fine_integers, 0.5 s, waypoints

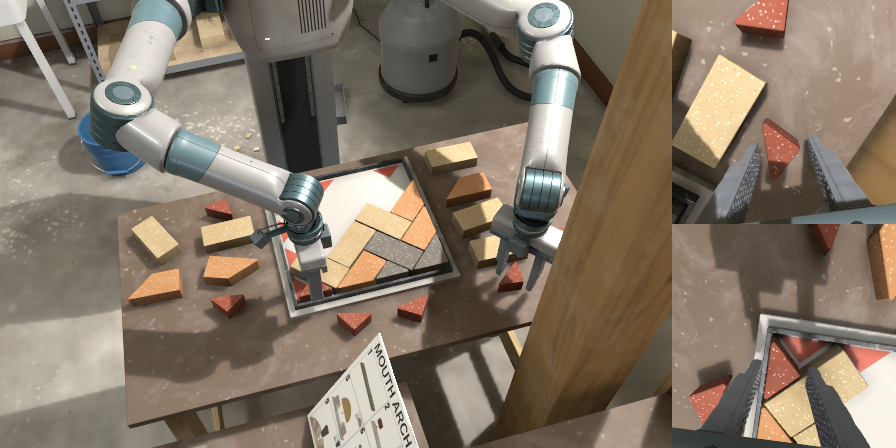R 675 -98 876, 0 0 -100, -100 -1 0, 51. L 759 302 857, 0 0 -100, 78 62 0, 55. Base. Camera 1407 -165 1980, -61 10 -78, 24 97 -6
67467,-9806,87603,-22306,22057,8,5127,75945,30230,85693,-13624,-28285,-10,5532,0,0,0

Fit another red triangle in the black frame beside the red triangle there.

67455,-9838,87627,-22297,22045,-39,5081,75982,30224,85665,-13619,-28279,20,2781,4,7,1
